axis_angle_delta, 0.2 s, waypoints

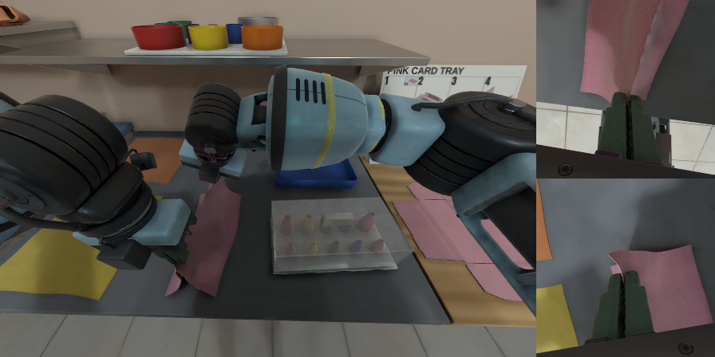R 524 141 100, 40 30 -87, -3 -94 -33, 3. L 332 152 103, 4 -9 -99, -1 -100 9, 2. Base. Head 2 44. Camera 215 2 393, 72 2 -70, 3 -100 0

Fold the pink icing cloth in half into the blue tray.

right position: 0.7 -0.2 1.7; rotation: 0.99 -0.14 -0.04 6.1; gripper: 0.5
left position: 0.8 0.0 1.8; rotation: -0.91 -0.39 0.11 2.2; gripper: 0.4
base: 0.0 0.0 0.0
